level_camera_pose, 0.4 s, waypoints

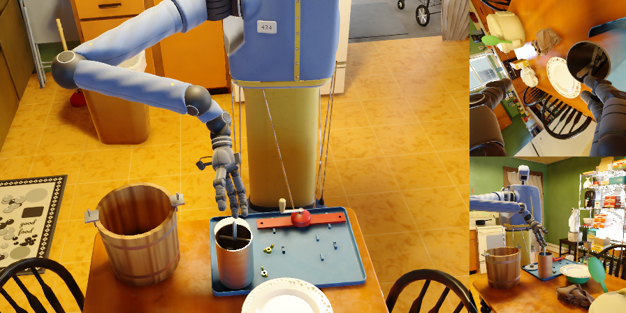R -71 1134 1170, 11 58 -81, 28 76 59, 130, tips 0 -77 177, 15 75 178, -15 75 178. Base. Camera 1436, -3 63 78, 100 5 0
R482784543511558419528576559130t500500500i500500500m500500500 B500500500

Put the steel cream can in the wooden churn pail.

R482787543508568427450566556130
